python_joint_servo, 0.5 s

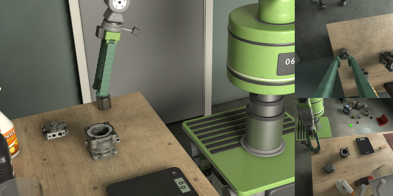R joints 91 48 90 1 27 -1, 60 -710 82, 0 -27 -96, 100 -2 1, 34. Torso joints 112. Camera 1480 -1014 833, -83 28 -49, 35 94 -5
arm.servo_j([1.588, 0.835, 1.568, 0.014, 0.463, -0.010])
arm.gripper.move(0.034)
torso.move(0.112)

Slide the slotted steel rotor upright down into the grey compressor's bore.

arm.servo_j([1.588, 0.853, 1.571, 0.015, 0.440, -0.011])
arm.gripper.move(0.031)
